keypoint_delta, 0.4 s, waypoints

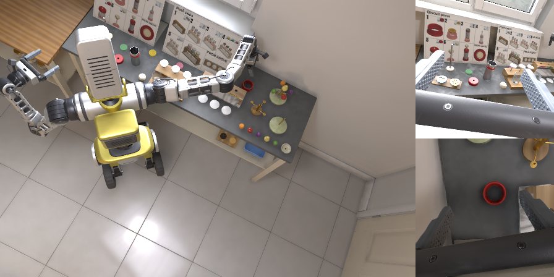R 477 1533 938, 37 92 -13, -31 0 -95, 95. L -544 1359 787, 66 12 74, 75 -3 -66, 110. Base. Camera 1734, 13 94 31, 99 -14 0

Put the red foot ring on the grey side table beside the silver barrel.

R500635500497500496501501505 L500500500 B500500500
